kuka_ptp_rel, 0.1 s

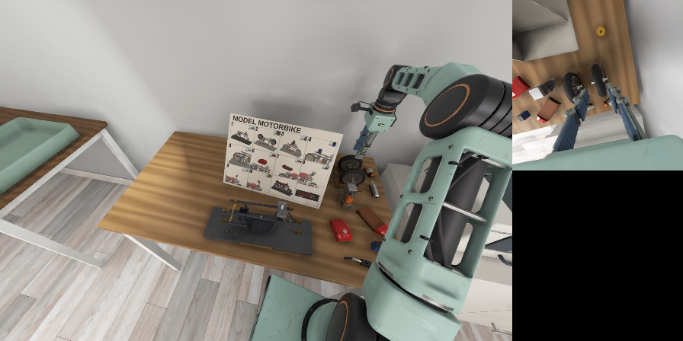R joints 9 48 15 61 -12 72 -94, 658 -16 147, -1 0 -100, 99 15 -1, 42. Torso joints 296. Base. Camera -8 165 649, 60 25 -76, 38 -92 0

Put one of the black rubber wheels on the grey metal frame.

PTP_REL {A1 0.01, A2 -0.05, A3 0.01, A4 0.07, A5 0.00, A6 -0.03, A7 0.01}
